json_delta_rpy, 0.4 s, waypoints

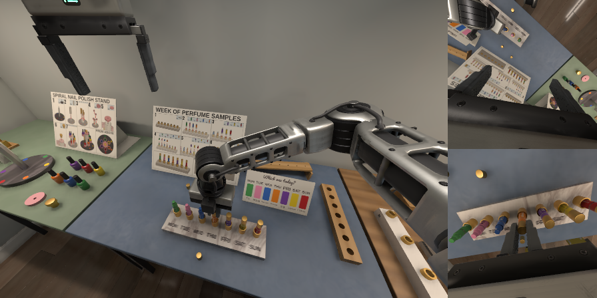R 350 -20 108, 0 0 -100, -38 -92 0, 15. L 431 130 461, 0 0 -100, 0 100 0, 110. Base. Camera 124 -13 547, 75 -12 -64, -16 -99 0

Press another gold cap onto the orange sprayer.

{"right": {"position": {"x": 0.1, "y": 0.0, "z": 4.9}, "grip": 0.00}, "left": {"position": {"x": -0.5, "y": -0.2, "z": 0.8}, "rotation": {"roll": 0.0, "pitch": -0.1, "yaw": 0.0}}, "base": {"forward": -0.1, "left": 0.0, "turn_left": 0.0}}
